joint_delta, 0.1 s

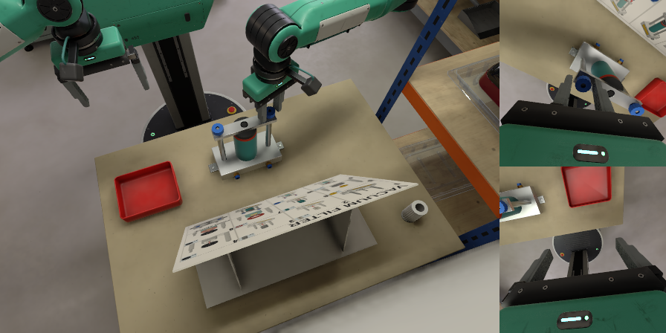R joints 96 38 -69 127 -71 106 -88, 404 -129 274, 0 0 -100, 0 -100 0, 110. L joints 88 44 -78 119 -87 100 -85, 493 170 177, 1 0 -100, 34 -94 0, 36. Torso joints 592. Base. Camera 888 -3 745, -44 13 -89, 34 94 -3

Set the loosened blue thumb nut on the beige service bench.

R501499501499502501500500 L501501500499503499236500 T499 B500500500
